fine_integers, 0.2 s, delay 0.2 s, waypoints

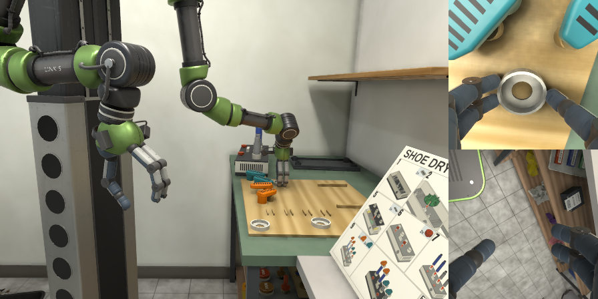R 199 -219 191, 37 0 -93, 93 0 37, 60, tips 0 -39 145, 12 38 146, -12 38 146. L 343 508 27, 0 0 -100, -34 94 0, 48, tips 0 32 146, 12 -32 147, -12 -32 147. Base. Camera 520 -685 396, -32 92 -21, 94 33 1
19902,-21928,19112,20137,20141,3875,5961,0,-3909,14508,1151,3762,14625,-1151,3761,14625,34273,50831,2689,5473,-30927,-29,4770,0,3246,14562,1151,-3228,14705,-1152,-3240,14717,0,0,0

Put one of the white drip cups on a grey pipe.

19886,-21798,19147,20139,20141,3878,5939,0,-3957,14490,1151,3739,14640,-1151,3739,14640,33732,52485,7506,5569,-30949,-32,3124,0,2346,14362,1152,-2528,14505,-1151,-2640,14517,-25,75,2
